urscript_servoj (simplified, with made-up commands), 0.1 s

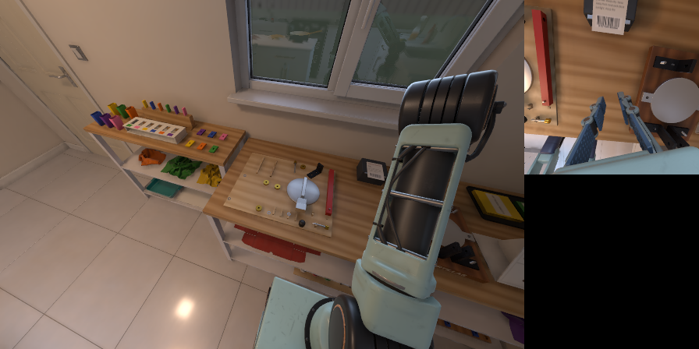R joints -2 47 -37 86 31 57 115, 555 -208 156, 1 -1 -100, 39 -92 1, 30. Torso joints 396. Base. Camera -6 161 730, 62 22 -75, 33 -94 0
servoj([-0.0406, 0.8137, -0.6376, 1.5013, 0.5339, 0.9959, 2.0059])
rq_move(200)
set_torso([0.396])
set_base([0.000, 0.000, 0.0000])

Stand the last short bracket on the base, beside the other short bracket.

servoj([-0.1088, 0.8380, -0.6135, 1.4572, 0.5240, 1.0039, 2.0360])
